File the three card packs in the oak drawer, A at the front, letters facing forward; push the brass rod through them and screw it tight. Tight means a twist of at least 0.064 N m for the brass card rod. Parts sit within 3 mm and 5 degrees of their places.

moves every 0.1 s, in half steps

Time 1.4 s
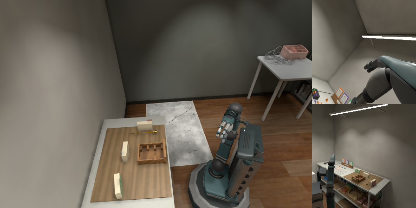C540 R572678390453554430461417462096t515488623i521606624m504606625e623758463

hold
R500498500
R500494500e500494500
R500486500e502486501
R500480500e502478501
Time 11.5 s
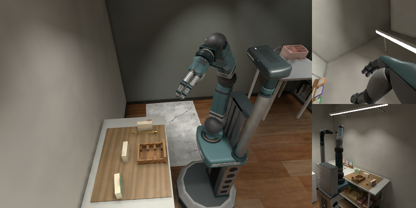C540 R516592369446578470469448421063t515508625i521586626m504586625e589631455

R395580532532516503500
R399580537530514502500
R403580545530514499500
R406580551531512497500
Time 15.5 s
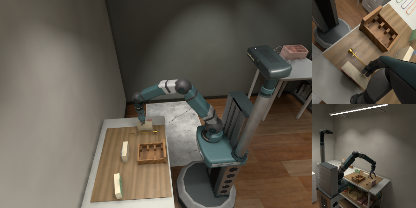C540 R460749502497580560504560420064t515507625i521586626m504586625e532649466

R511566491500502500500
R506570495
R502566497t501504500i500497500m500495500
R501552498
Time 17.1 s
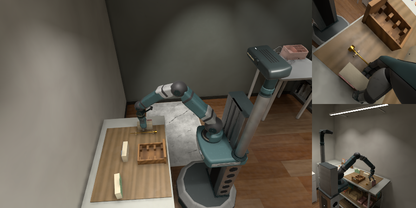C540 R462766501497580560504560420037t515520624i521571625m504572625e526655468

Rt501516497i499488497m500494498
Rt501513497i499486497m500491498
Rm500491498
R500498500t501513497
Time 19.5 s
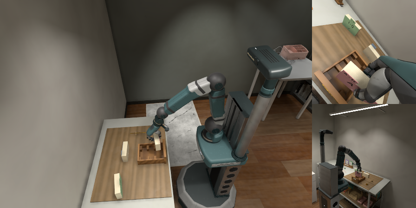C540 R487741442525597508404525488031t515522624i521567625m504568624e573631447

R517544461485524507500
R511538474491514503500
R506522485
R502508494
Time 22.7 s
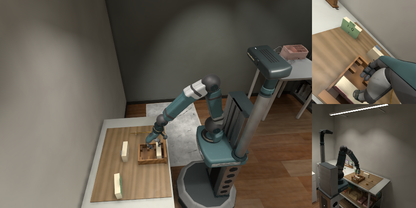C540 R483746431525597500403525492037t515519624i521571625m504571625e566632446

R428464432499490494500t500489500i500514500m500514500
R422484426499492494500t500490500
R422496423499492494500m500507500
R422500423499494494500
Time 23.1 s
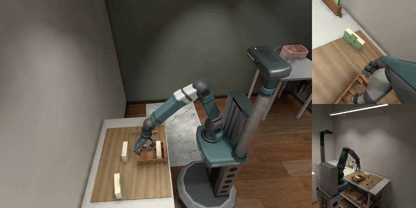C540 R467743416530595501406530485060t515509624i521584625m504585625e553636441

R422500423499494494500
R423500425499496494500
R422500423498496496500
R422502423498496496500
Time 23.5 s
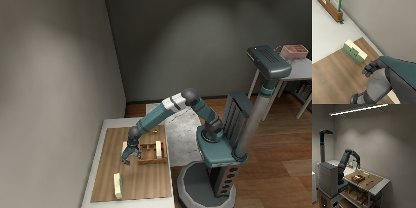C540 R450743400534594502408534482061t515509624i521584625m504585625e537645434

R423502425499498494500
R422504426499498494500
R422506426500498497500
R424508427500498497500
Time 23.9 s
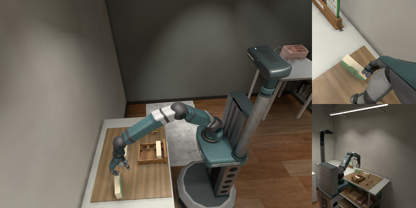C540 R434744385538592503410538481061t515509624i521584625m504585625e522660425

R434508437500500497500
R448508452500500497500
R471504472
hold
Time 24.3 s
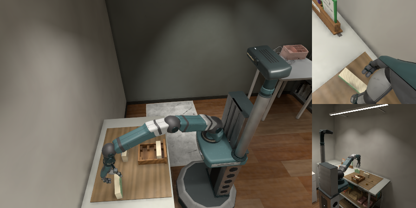C540 R425746376541591503411540481061t515509624i521584625m504585625e511679418

hold
hold
R500532503
R502562504
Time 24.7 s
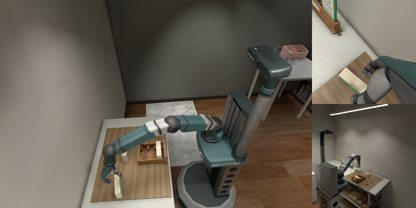C540 R426750376540592503410540481061t515509624i521584625m504585625e511679418

R502574504499500502500
R500570503t500506500i500495500m500495500
R502560501
R500548500t500506500i500495500m500495500
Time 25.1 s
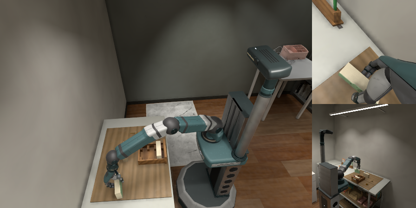C540 R426763377539592503410539481052t515513624i521580625m504581625e510682418

R500526500t500504500i501495500m500496500
Rt500504500i501495500m500496500
Rt500504500i500495500m500496500
Rt500504500i500496500m500496500
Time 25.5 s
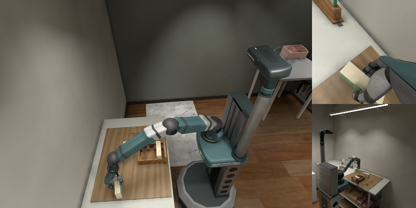C540 R426766377539592503410539481042t515518624i521574625m504576625e510683417

Ri500496500m500496500
R500500500t500498500i500501500m500496500
Ri500501500m500496500
Rt500503500i500499500m500501500
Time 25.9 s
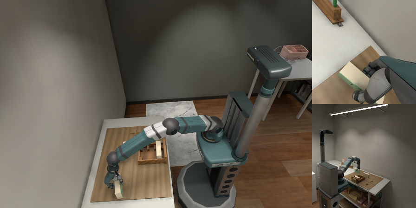C540 R426766377539592503410539481042t515516624i521574625m504572625e510683417

Rt501512499i500493499m500499500
Rt501518497i499489498m500496499
Rt501516497i499489498m500494499
Rt501514497i499486497m500492498
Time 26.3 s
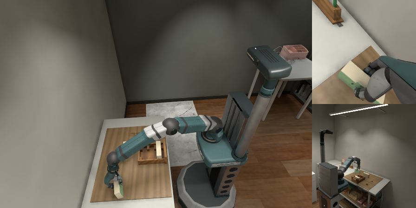C540 R426766377539592503410539481032t515524624i521571625m504572625e510683417

R500498500m501492498
R500488500t501515497i500487497
R504474505
R518454523499500502500i500489497
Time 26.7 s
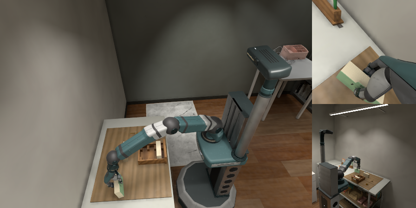C540 R427762377539592503410539481030t515524624i521569625m505570625e510681418

R535436541500500503500
R547424555499502504500
R554426559499502504500
R556430563499502504500
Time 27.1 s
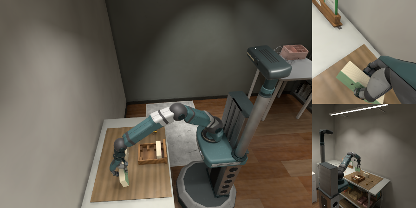C540 R436748389536593502408535481030t515524624i521569625m505570625e520662425

R556436566499502504500
R560448571501502506500
R564462576501502506500
R566476580501504506500
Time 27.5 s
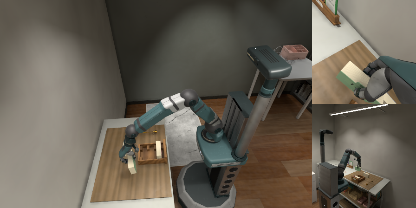C540 R449738404531595501406531483030t515524624i521569625m505570625e536646434

R569488582501506506500
R569496582501506506500
R569500582501506506500
R569502582502508504500
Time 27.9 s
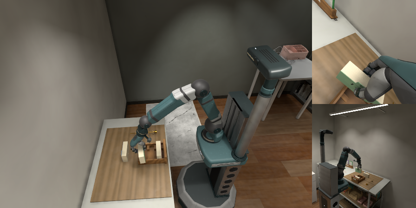C540 R464738421526597500404526488030t515524624i521569625m505570625e551637441

R566508580502510504500
R556524571502508504500
R543540557502506504500
R530546541500506503500
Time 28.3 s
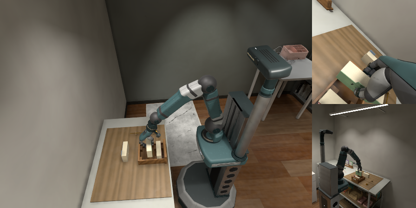C540 R475744434523597500403523494030t515524624i521569625m505570625e561633446

R521540527502504501500
R511524515
R503508507
hold
hold
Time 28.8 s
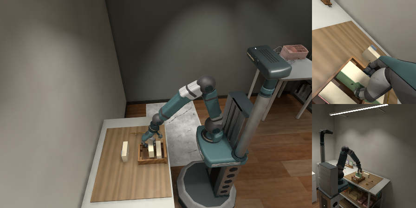C540 R477749436523597500403523495030t515524624i521569625m505570625e560633446

R500506500500502500500
R502516497497506500500
R502530497
R501540498
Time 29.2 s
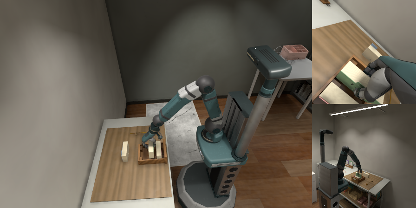C540 R477752436523597498403522498030t515524624i521569625m505570625e558634446

R499544502
R499542502
R500536500
R500530500
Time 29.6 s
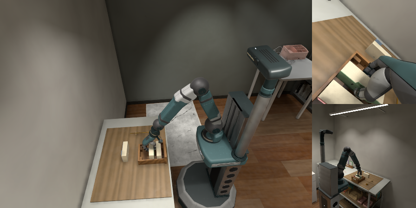C540 R477761436523597498403522498030t515524624i521569625m505570625e551637445

R502518501
hold
hold
hold
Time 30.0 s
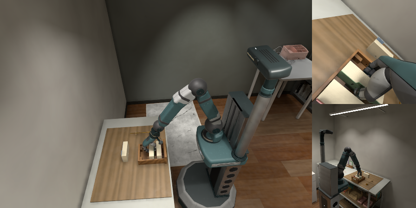C540 R477763436523597498403522498030t515524624i521569625m505570625e549637445

Rt501512497i500492498m499496499
Rt500504499i500497499m500499499
Rt500499500i500501500m500501500
Rt500498500i500502500m501502500
hold
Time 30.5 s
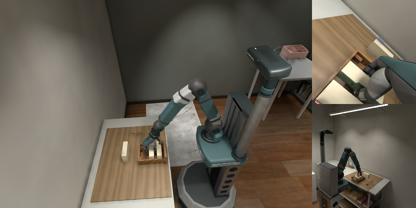C540 R477763436523597498403522498034t515522624i521571625m505571625e549637445

Rt500499500m500501500
R500496500
R500478500t500499500
R500454500
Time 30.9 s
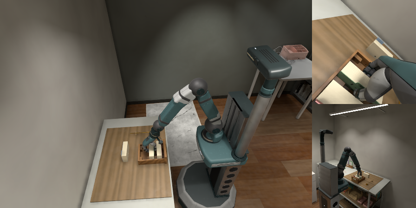C540 R477762436523597498403523498035t515522624i521571625m505572625e550637445

R494434501504490498500
R488426499509480497500
R478430497515466496500
R473442496518456495500i500501500
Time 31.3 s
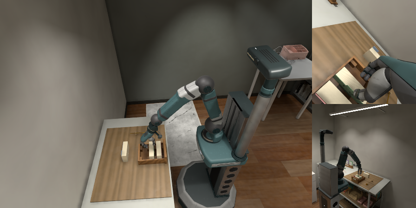C540 R475747436524597507404525485036t515521624i521571625m505572625e558634446

R471458497519450494500
R472474498519448494500
R472486498519448494500i500501500m500501500
R473492496518448495500
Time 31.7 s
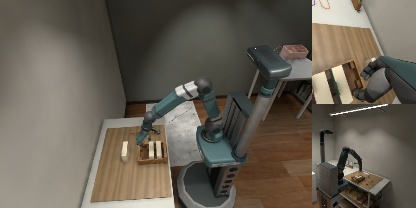C540 R469741437521593529417533455036t515521624i521572625m505573625e555635445

R473496496518448495500
R474500499516448494500t500493500i500507500m499506500
R474502499516448494500t500486500i500513500m499513500
R474504499516448494500
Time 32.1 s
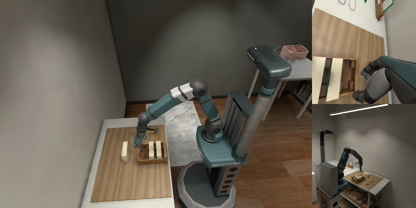C540 R463740437510588547440543432050t515515624i521580625m504579625e549638443

R474506499515448496500m500507500
R474506499515446496500
R476506500513446495500
R474506502513448495500
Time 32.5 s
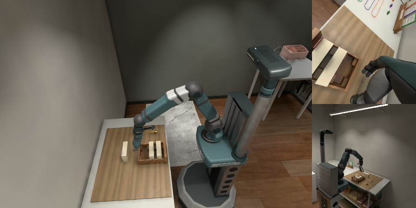C540 R457741437492582556471552420064t515507624i521586625m504586625e543640442

R473504503513448495500
R475504504512446494500
R475504504512446494500
R475506504512446494500
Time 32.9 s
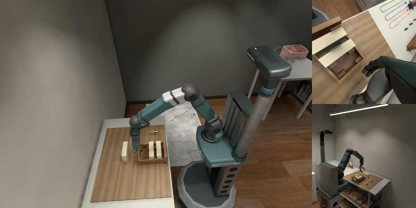C540 R451742437474578557506560420064t515507624i521586625m504586625e538643441

R473506503509446494500
R472506505509446494500
R472504505509446494500
R471504507507446493500
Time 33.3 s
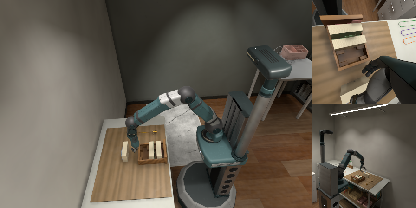C540 R444743438456576548538564434064t515507624i521586625m504586625e533647441

R471504507507446493500
R471504507506446495500
R473504508505446493500
R471504507505446493500
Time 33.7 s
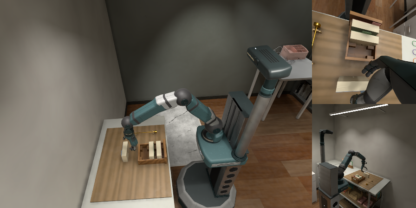C540 R438744439444577531564564457064t515507624i521586625m504586625e528651441

R468506507505446493500
R468504507503446492500
R474502506502454494500
R479502505501464496500
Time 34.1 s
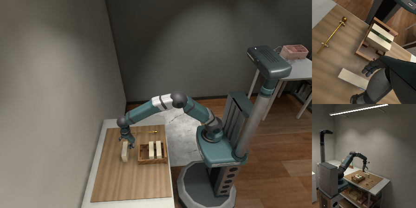C540 R431745439440579511578561485064t515507624i521586625m504586625e522655442

R489502502501480498500
hold
R500498500500500500500
hold
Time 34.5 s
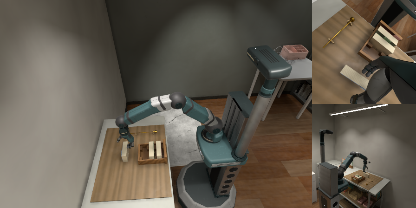C540 R430745439440580506580560493064t515507624i521586625m504586625e521657442

hold
R502534501
R502566501
R499578502
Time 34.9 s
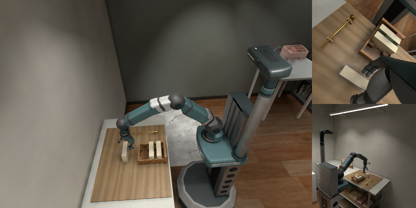C540 R430752439440580506580560493064t515507624i521586625m504586625e519659442

R499570502t500507500i500494500m500495500
R500560500
R500546500i500494500m500495500
R500526500t500504500i500495500m500495500
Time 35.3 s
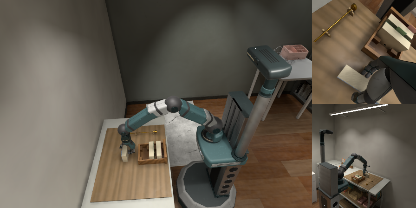C540 R429765439440580506580560492053t515513624i521580625m504581625e515663442

Rt500504500i500495500m500495500
Rt500504500i500495500m500499500
Rt500499500i500496500m500501500
Rt500501500i499500500m500499500
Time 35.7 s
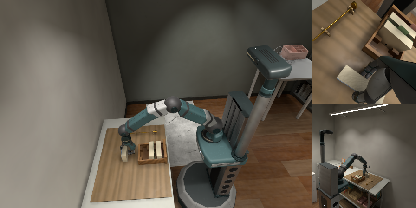C540 R430766439440580506580560492048t515514624i521575625m504579625e515664442

Rt500508500i500496500m500497500
Rt501516498i500492499m500494499
Rt501519497i500489498m500494499
Rt501515497m500494498
